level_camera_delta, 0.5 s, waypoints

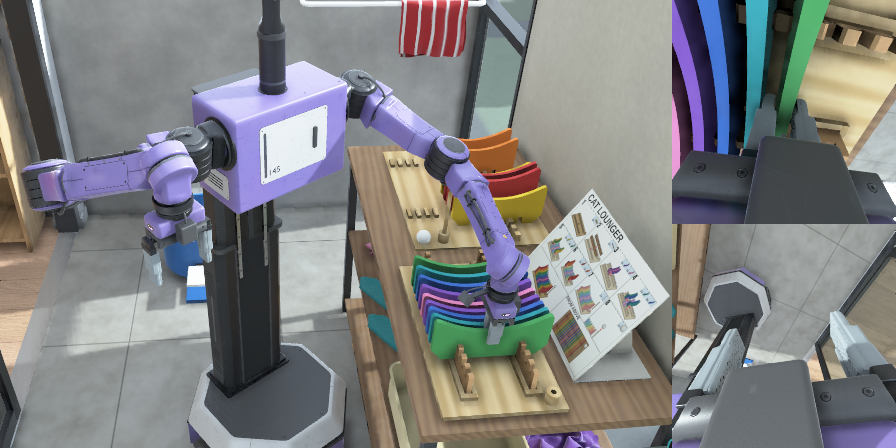R -255 825 995, 0 100 0, -75 0 -67, 94. L 402 1147 1163, 0 100 0, 11 0 -99, 20. Base. Camera 1244, 2 59 81, 100 -4 0

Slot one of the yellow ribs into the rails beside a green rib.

R500500500 L503415528500500499500 B500500500
